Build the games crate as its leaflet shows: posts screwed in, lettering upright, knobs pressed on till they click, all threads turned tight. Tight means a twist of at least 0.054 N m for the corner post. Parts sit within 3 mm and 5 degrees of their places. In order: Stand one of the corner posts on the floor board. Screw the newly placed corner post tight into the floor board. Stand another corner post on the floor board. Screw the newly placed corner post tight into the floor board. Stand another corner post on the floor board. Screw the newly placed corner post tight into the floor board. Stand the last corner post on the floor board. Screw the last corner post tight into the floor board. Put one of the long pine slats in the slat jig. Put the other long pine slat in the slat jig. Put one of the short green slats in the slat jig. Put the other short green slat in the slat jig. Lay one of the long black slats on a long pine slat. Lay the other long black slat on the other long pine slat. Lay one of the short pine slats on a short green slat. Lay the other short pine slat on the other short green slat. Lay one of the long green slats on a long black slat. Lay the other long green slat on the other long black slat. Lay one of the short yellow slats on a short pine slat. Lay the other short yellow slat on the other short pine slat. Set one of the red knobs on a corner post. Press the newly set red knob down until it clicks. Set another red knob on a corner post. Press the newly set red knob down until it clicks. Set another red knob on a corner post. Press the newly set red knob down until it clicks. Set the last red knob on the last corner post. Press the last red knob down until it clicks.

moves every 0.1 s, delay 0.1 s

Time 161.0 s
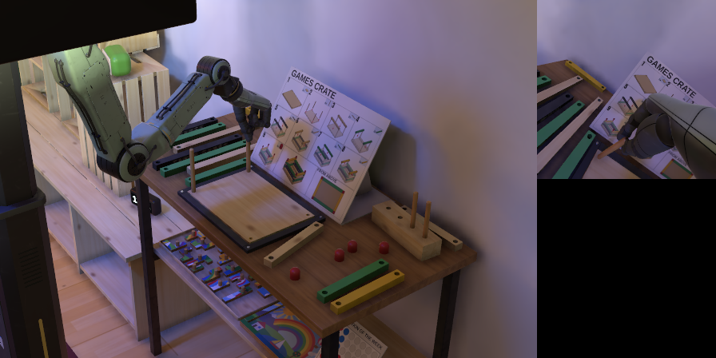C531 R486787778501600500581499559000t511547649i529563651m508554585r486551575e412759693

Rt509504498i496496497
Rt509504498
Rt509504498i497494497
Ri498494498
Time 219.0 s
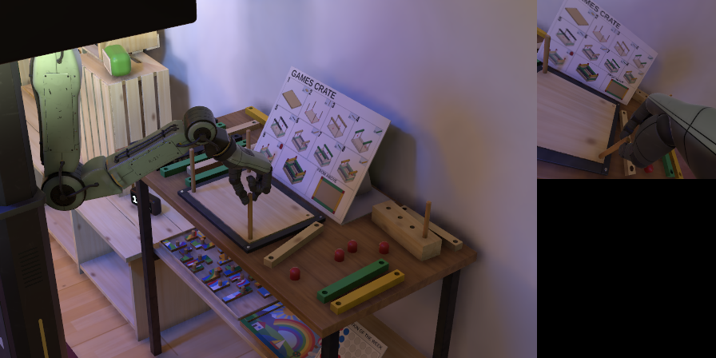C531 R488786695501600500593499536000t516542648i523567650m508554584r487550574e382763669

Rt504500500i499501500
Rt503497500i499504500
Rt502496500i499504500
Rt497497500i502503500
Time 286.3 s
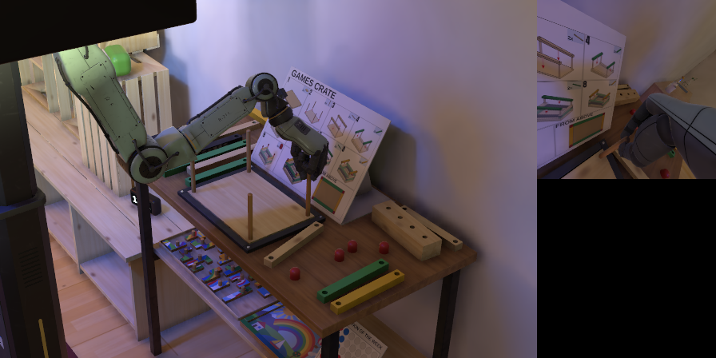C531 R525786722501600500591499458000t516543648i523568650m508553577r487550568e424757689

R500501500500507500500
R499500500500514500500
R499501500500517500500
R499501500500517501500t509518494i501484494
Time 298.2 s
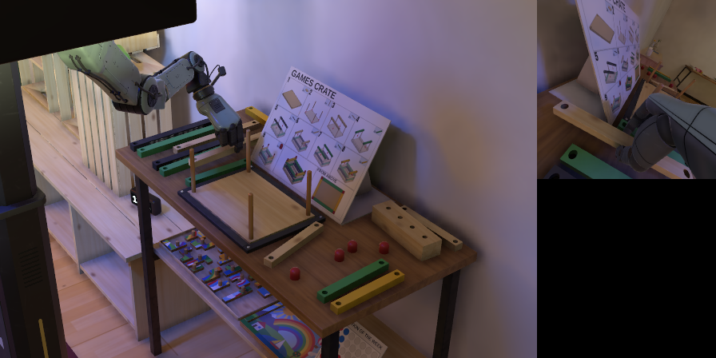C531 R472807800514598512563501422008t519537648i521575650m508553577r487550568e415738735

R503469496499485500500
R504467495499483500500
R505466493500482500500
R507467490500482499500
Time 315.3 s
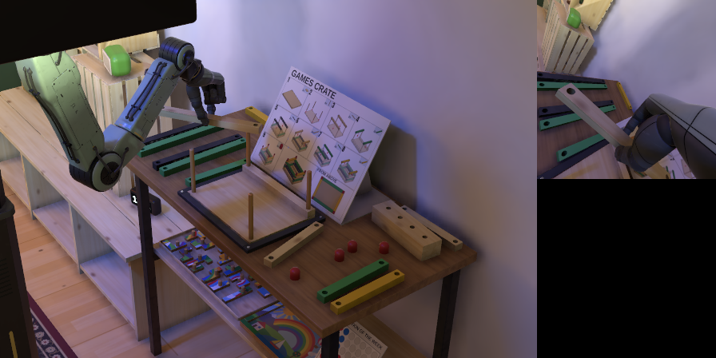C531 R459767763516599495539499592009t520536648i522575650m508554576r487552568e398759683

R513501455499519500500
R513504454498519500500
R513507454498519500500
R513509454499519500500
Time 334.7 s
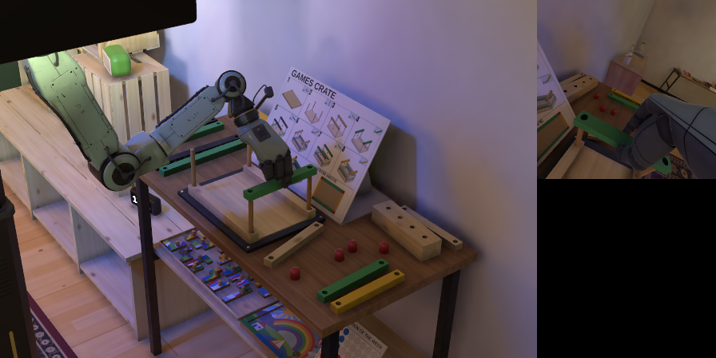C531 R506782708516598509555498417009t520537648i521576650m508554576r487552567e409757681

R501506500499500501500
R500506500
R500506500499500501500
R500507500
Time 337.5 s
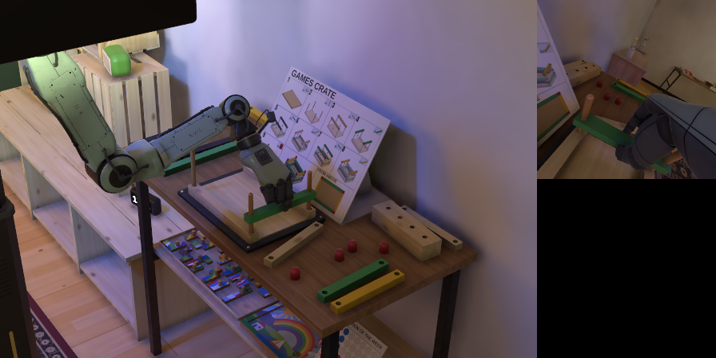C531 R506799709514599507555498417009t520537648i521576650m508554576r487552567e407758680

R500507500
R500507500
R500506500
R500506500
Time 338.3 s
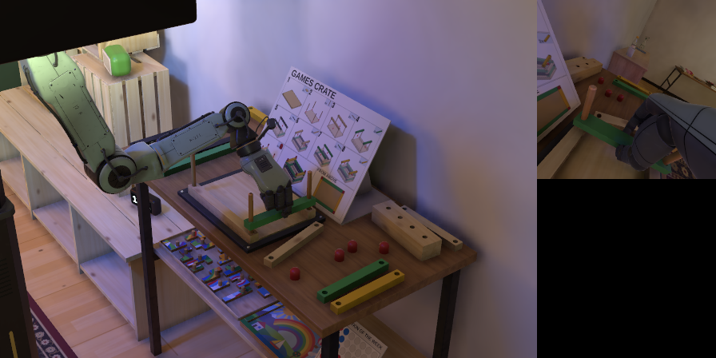C531 R506804709514599507555498417009t520537648i521576650m508554576r487552567e407758679

R500506500
R500507500
R500506500
R500504500
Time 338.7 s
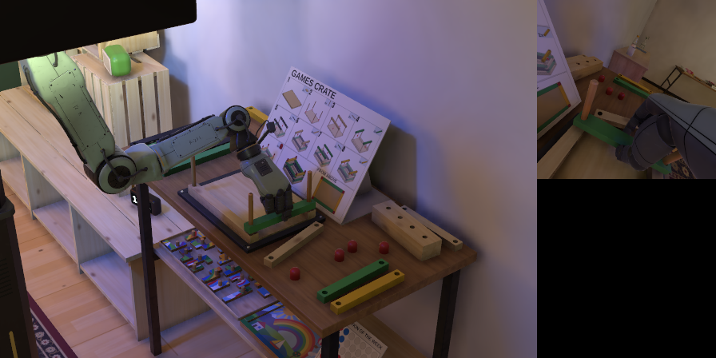C531 R506807709514599507555498417009t520537648i521576650m508554576r487552567e407758679

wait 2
Rt503518494i502482494
Rt501508498i501492498
Rt500499500i501500500
Ri500501500
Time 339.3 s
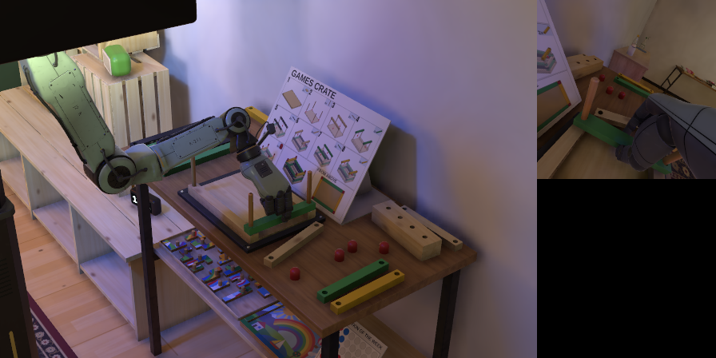C531 R506808709514599507555498417009t520537648i521577650m509554576r487552567e407758679

hold
Rt500499500i500501500
Rt500498500i500502500
Rt501496500i500504500
Rt500497500i499503500
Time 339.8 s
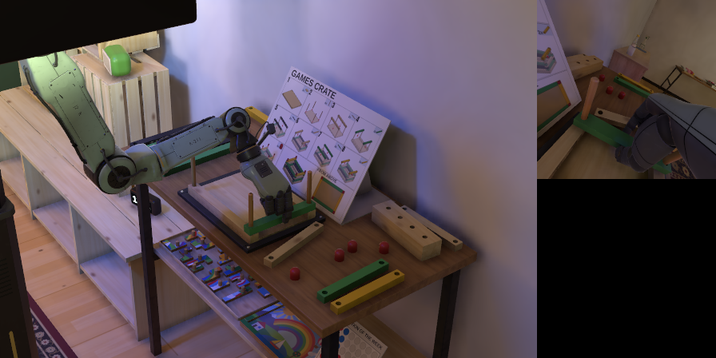C531 R506808709514599507555498417013t519535649i521579650m509554576r487552567e407758679

Rt500497500i499501500m500499506r500498505
Rm500498509r500496508
Rm500498509r500497508
Rt500499500m499500506r500499506
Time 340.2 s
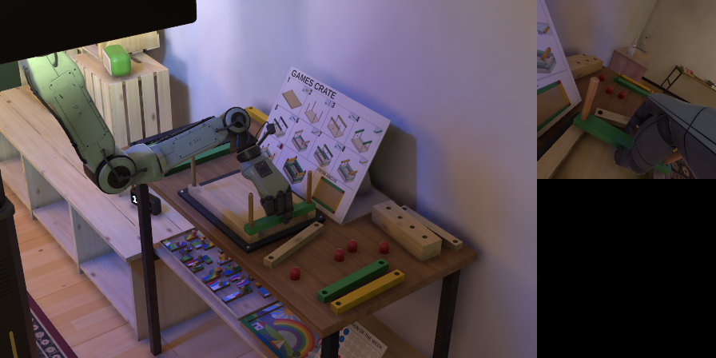C531 R506808709514599507555498417017t520531649i520582650m509553581r487550572e407758679

Rm499499504r500500504
Rm500500503r500500503
hold
R500493500
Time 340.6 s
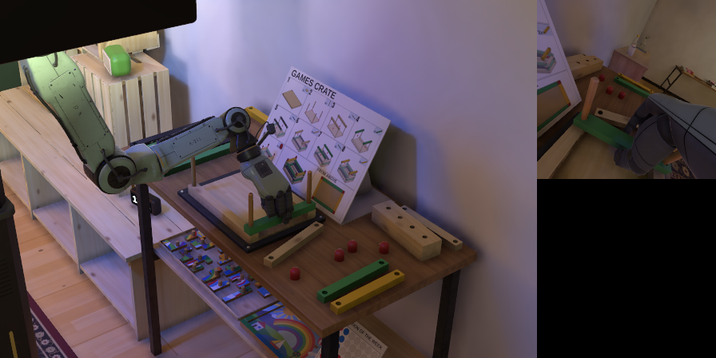C531 R506808709514599507555498417017t520530648i520582650m508551588r487548579e407758679

R501482499m500501501
R509476490499499502500
R520477479497498506500
R529485470495497508500
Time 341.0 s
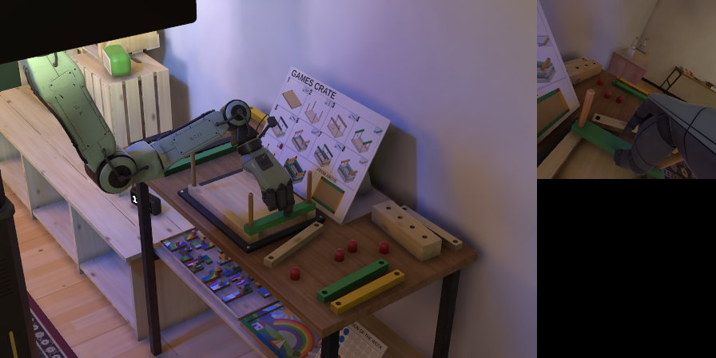C531 R507801707513599506556498417018t520530648i520582650m508552589r487548579e408758679

R535496464494497508500
R537503461494498508500
R536505461494498509500
R536507462494497508500
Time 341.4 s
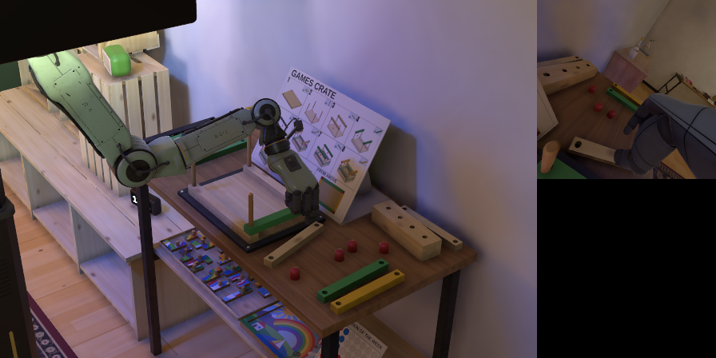C531 R521797691500600499559499419018t520530648i520582650m508553589r487548579e422753679

R536510462494497507500
R535511461495498506500
R535512461497498503500
R534513463498499501500
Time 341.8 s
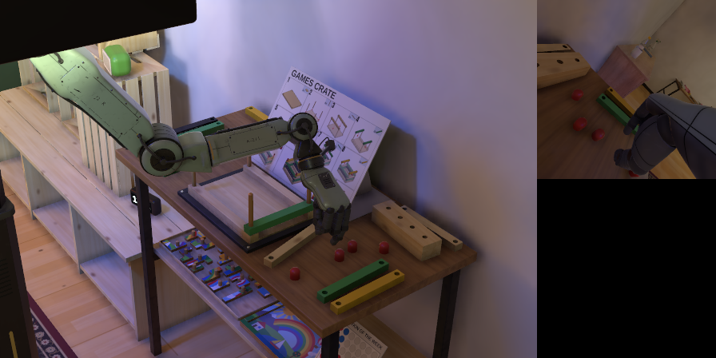C531 R536801674487599491562501422018t520530648i520582650m508553589r487548579e438743677

R531513465
R525511472
R517510481
R509506491
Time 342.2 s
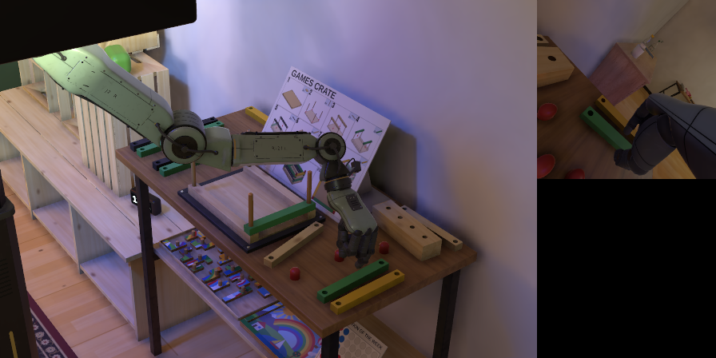C531 R549806658485598489563501422018t520530648i520582650m508553589r487548579e452733672

R503503498
hold
hold
hold
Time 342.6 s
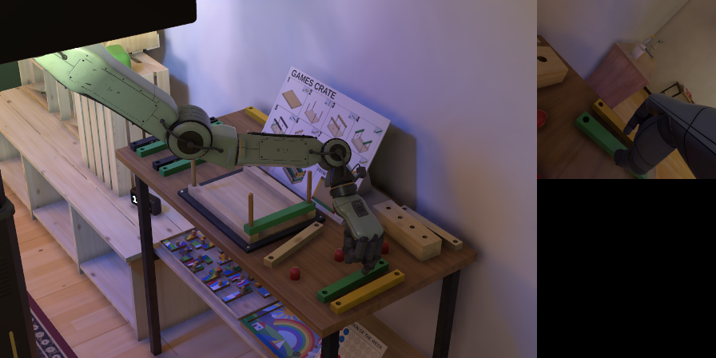C531 R552807656486598489563500422018t520530648i520582650m508553589r487548579e454730671

hold
R500508500
R500515501
R501518501500500499500
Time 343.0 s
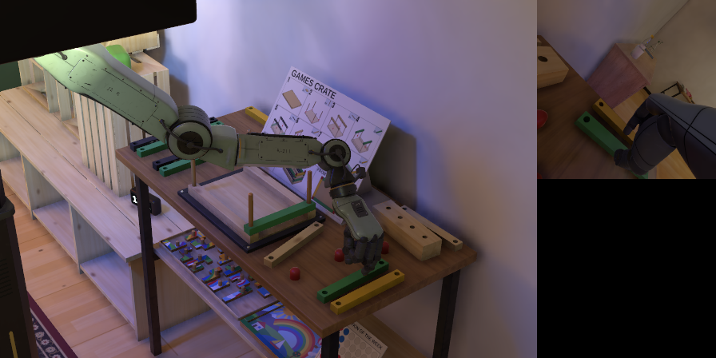C531 R551808656486598489563500422018t520530648i520582650m508553589r487548579e455730671

R501518501
R500515500
R500511500
R500507500
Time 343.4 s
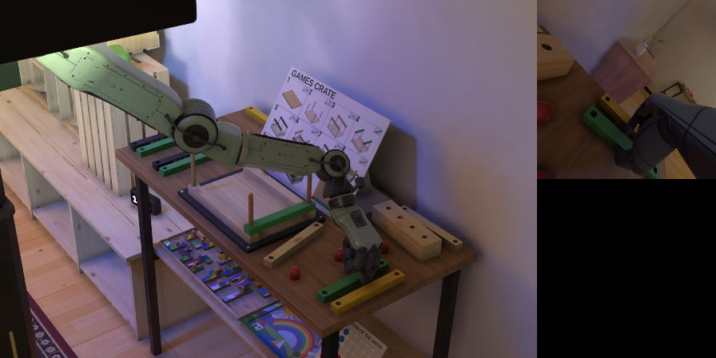C531 R552815656487599489563500422018t520530648i520582650m508553589r487548579e458726672

hold
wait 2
R501502500
Rt500503500i501496500
Rt500504500i501495500
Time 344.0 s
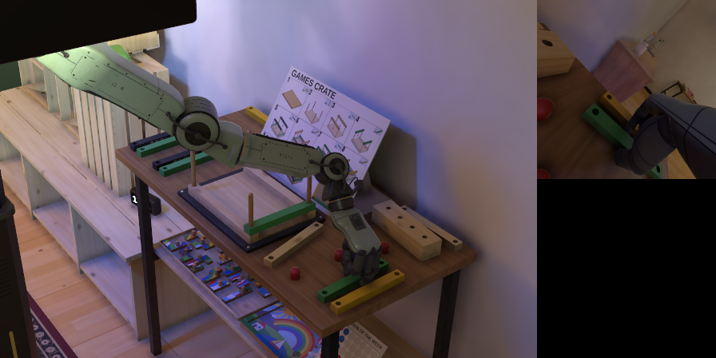C531 R551817656487599489563500422017t520530648i520582650m508553589r487548579e459725672

Rt500504500i501495500
Rt500504500i500495500
Rt500504500i499500500
Rt500503499i500496499
Rt501511497i502487496m500500497r500500498
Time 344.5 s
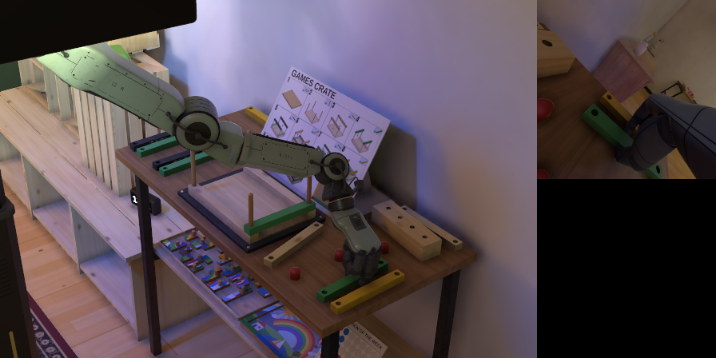C531 R551817656487599489563500422011t520535649i520578650m508553590r487548579e459725672

Rt502519494i504479493m500499496r500500496
Rt502521493i504478492m500500496
Rt502522493m500500496r500500496
Rm500500496r500500497
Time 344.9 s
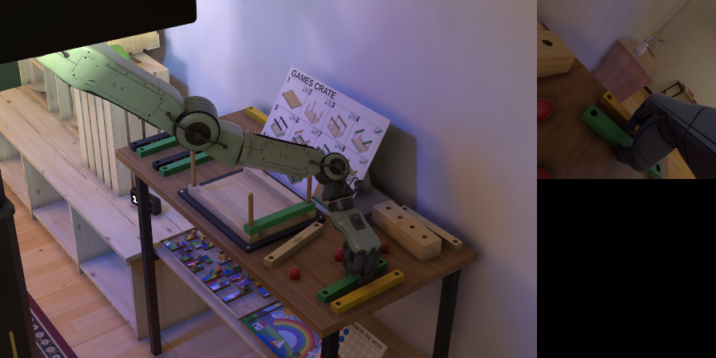C531 R551817656487599489563500422008t520536648i522575650m508553585r487548576e459725672

Ri503478493m500500496r500500497
Rm500500496r500501497
R502496501
R501487501i503478492m500500496r500501497
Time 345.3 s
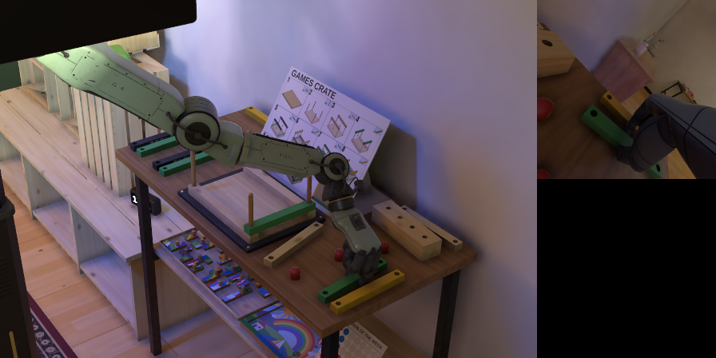C531 R551816656487599489563500422008t520536648i521575650m508553580r487549571e459725672

R500480501500498500500
R498480502500494500500m500501497r500501498
R497480503500491501500
R496481504500489501500r500502499
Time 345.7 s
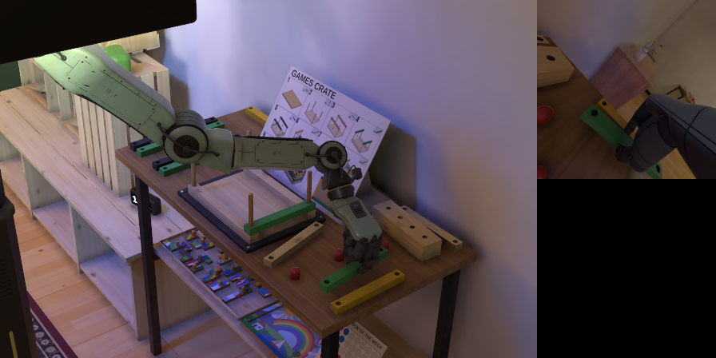C531 R551808657488599488567499426009t519536648i521575650m509553576r487550569e452733671

R494480508500487500500
R490479512500486500500
R486478515500484500500
R484479519500482501500
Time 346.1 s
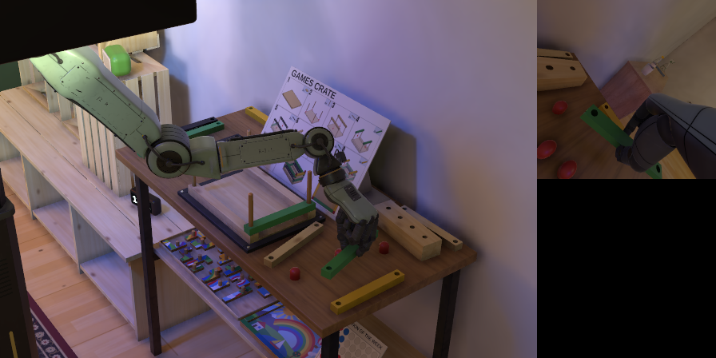C531 R548798661491599486581499441009t519536648i521575650m509554576r487552568e442741670

R482481521500482501500
R482483522500481500500
R481486523500481501500
R481487524501481501500
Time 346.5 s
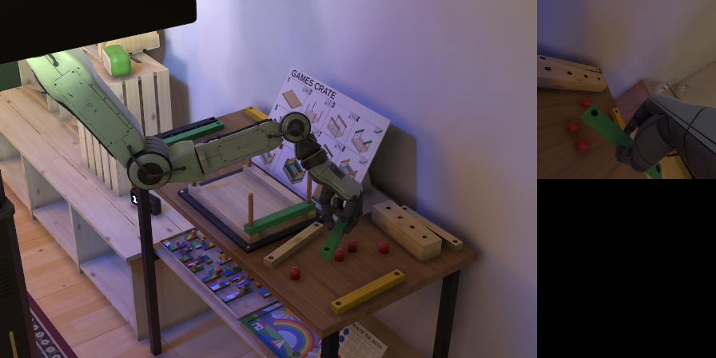C531 R540789670495598483594499467009t519536648i521575650m509554576r487552568e431749670

R481488524501481501500
R481490523500482501500
R481491524500482501500
R481492524501481501500
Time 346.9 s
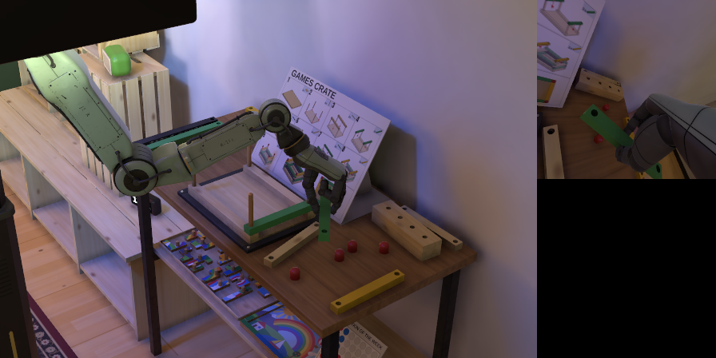C531 R532783680500598482600499495009t519536648i521575650m509554576r487552568e423754670

R480493523501481501500
R480494523501481500500
R481495524500481500500
R481495524500481501500
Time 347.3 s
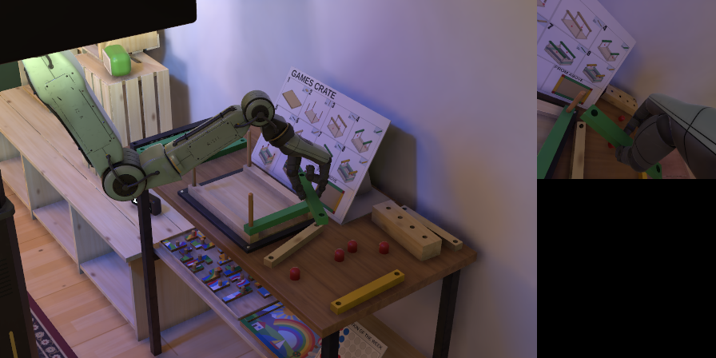C531 R523779691505598483597499524009t519536648i521575650m509554576r487552568e416757669

R481495524501481501500
R481495523501482501500
R481496523500482501500
R481497524500481501500
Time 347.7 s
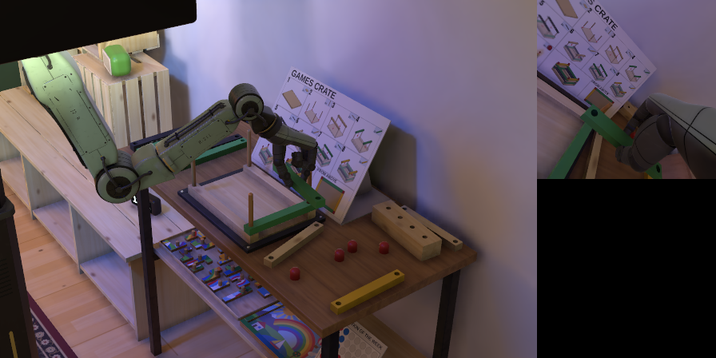C531 R515776701510598485586499550009t519536648i521575650m509554576r487552568e412758669

R481497524501481501500
R481497523501481501500
R480498523500481501500
R480498524500481501500
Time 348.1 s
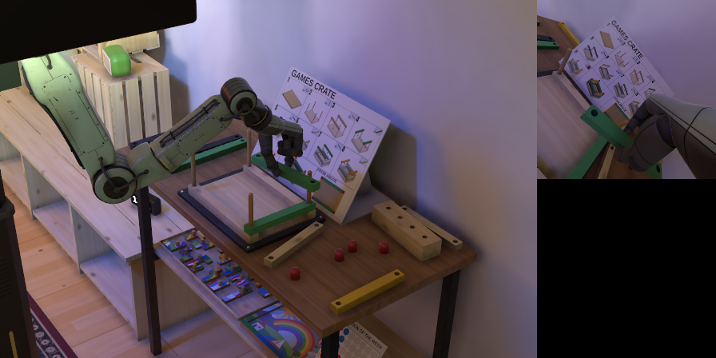C531 R507774712513598488568500573009t519536648i521575650m509554576r487552568e410759670

R481498524501481501500
R481498524501482501500
R481498524500482501500
R481498524500481501500
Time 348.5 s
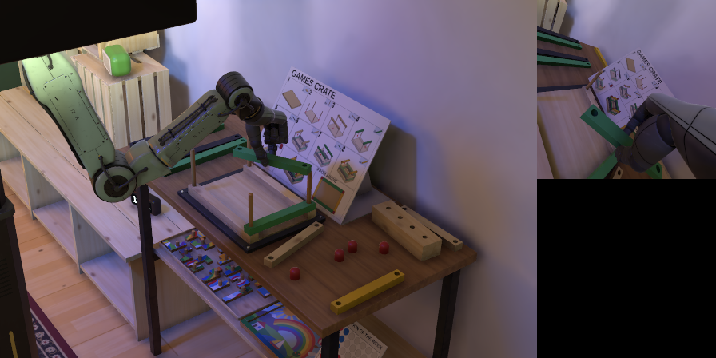C531 R498772723516598492545500590009t519536648i521575650m509554576r487552568e409759671

R480499524501481501500
R480499524501481501500
R480499524500481501500
R480500525500482501500
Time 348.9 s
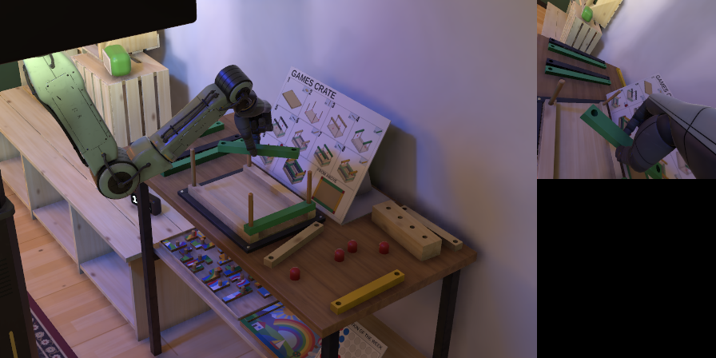C531 R489771734518598497517500599009t519536648i521575650m509554576r487552568e410758674

R480500525500482501500
R480499525500481500500
R479500526501481500500
R479501526501481501500
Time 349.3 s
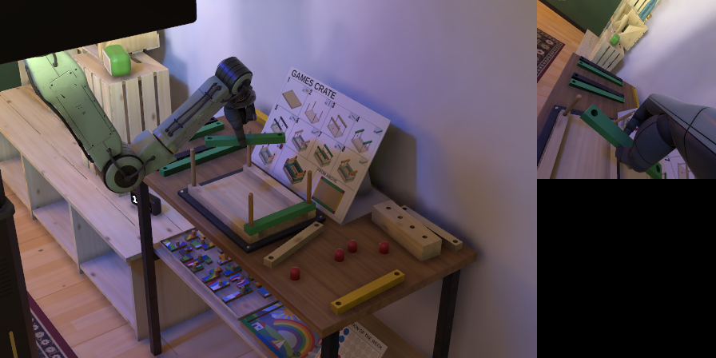C531 R480771745518598502488500599009t519536648i521575650m509554576r487552568e412757678

R479501525500481501500
R479500527500482500500
R478502527500482501500
R478502526500482501500
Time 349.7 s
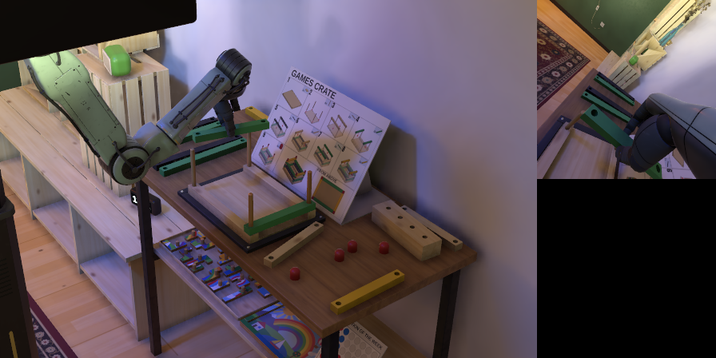C531 R470771757517598507460501592009t519536648i521575650m509554576r487552568e415755684

R482503522501485500500
R487503516501489500500
R492503510500494501500
hold
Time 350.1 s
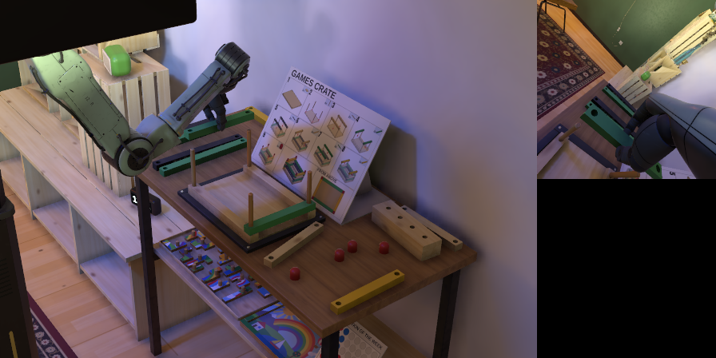C531 R463772766515598510442500582009t519536648i521575650m509554576r487552568e416752689

hold
R500500499501500500500
hold
R500501500
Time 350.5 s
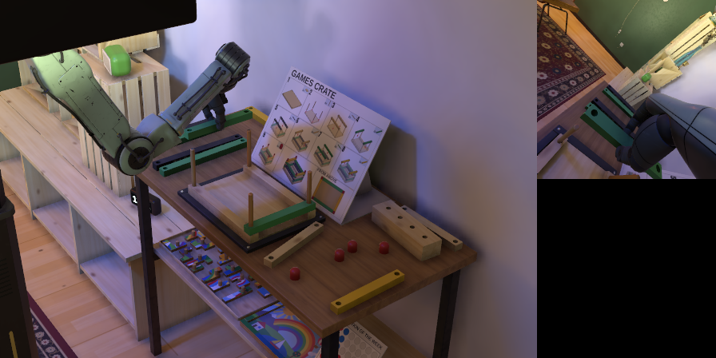C531 R463772766514598510442500581009t519536648i521575650m509554576r487552568e416752690

R501505498
R504511493500501501500
R505515491501501501500
R504516493
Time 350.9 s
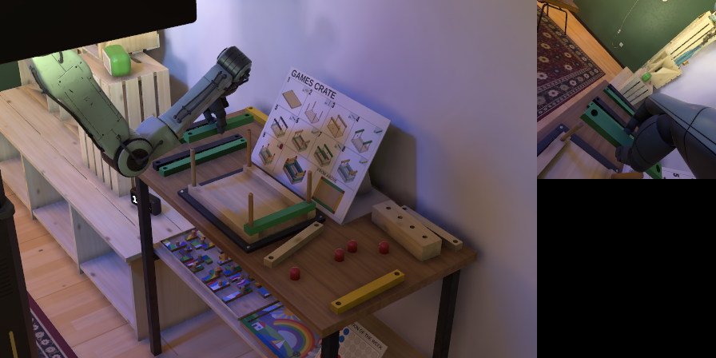C531 R464775765513599511442499582009t519536648i521575650m509554576r487552568e416753689

R502515496
R500513499
R500509500
hold
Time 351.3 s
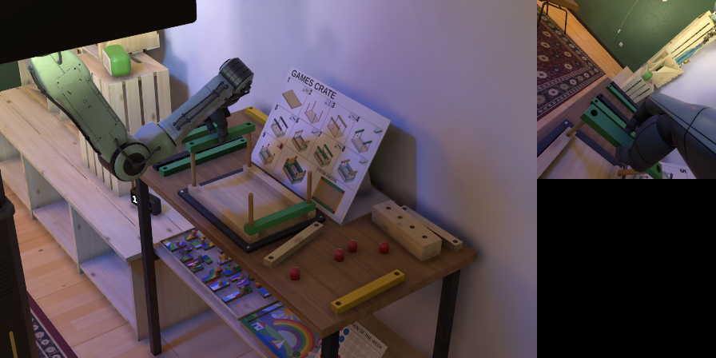C531 R464780763513598511442498582009t520536648i521575650m509554576r487552568e414754686

hold
hold
R500508500
R500517500
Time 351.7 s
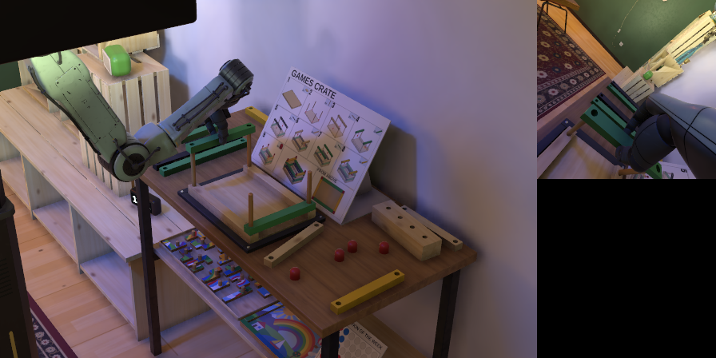C531 R465781763513598511442498582009t519536648i521575650m509554576r487552568e414754686

R500526500
R500531500
R500535500
R500536500
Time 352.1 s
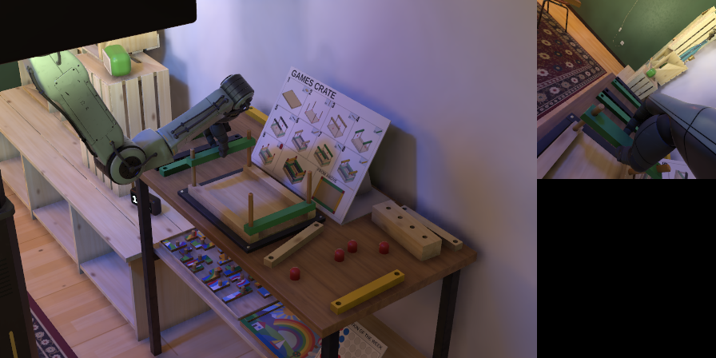C531 R465793763513599511442499582009t519536648i521575650m509554576r487552568e412755685

R500532500
R500526500
R500519500
R500512500
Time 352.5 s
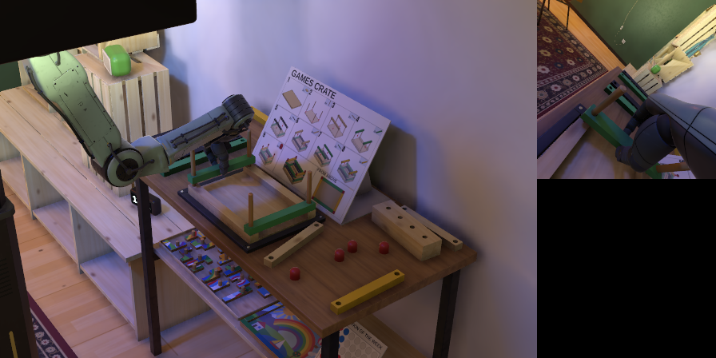C531 R465806763513599511442498582009t519536648i521575650m509554576r487552568e410756684

R499506500
hold
R500501500
hold
Rt502516496i502484495
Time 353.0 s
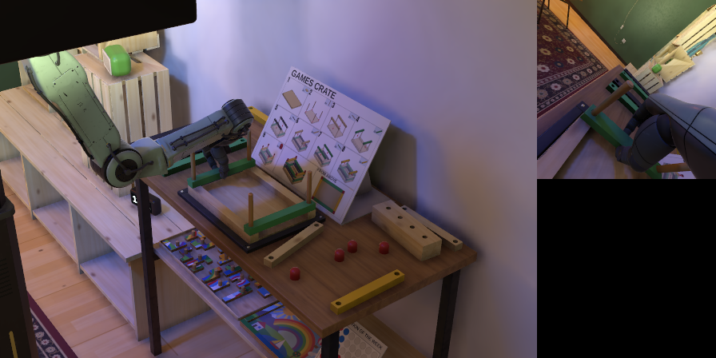C531 R464808763513598511442498582009t520536648i521575650m509554576r487552568e410756683

Rt501505499i501494499
Rt500499500i500501500
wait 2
Rt500499500i500501500
Rt500497500i499503500
Rt500496500i499504500
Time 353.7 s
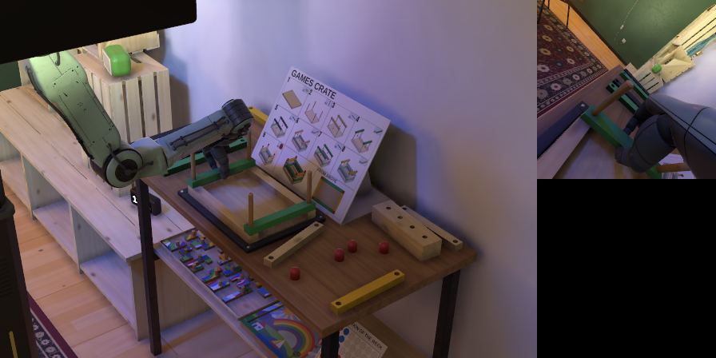C531 R464808763513598511442498582012t519534648i521577650m509554576r487552568e410756683

Ri499504500m500500501r500499501
Rt500499500m500499506r500498505
Rm500498509r500499506
Rm500497506r500499507
